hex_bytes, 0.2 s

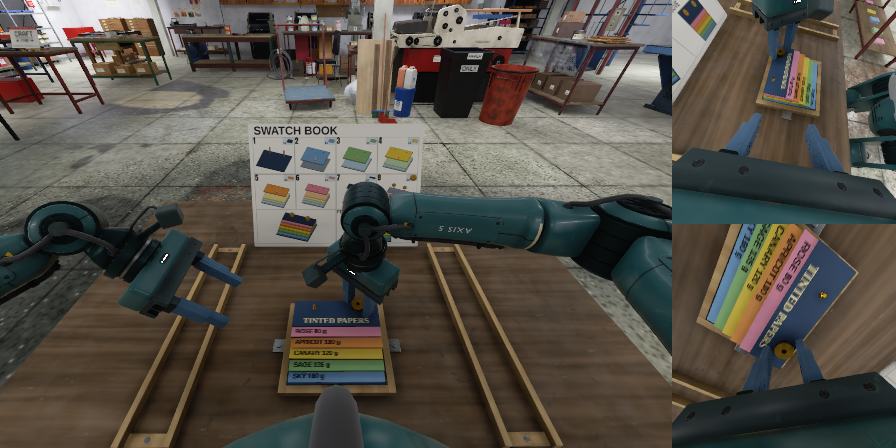R 42 414 278, 1 100 0, -73 1 69, 33. L -172 351 242, 70 71 1, 0 1 -100, 62. Base. Head 0 39. Camera 477, 0 64 77, 100 0 0

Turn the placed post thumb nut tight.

7FE8048017FD8072C0B3D800800800800800800706800800800800800
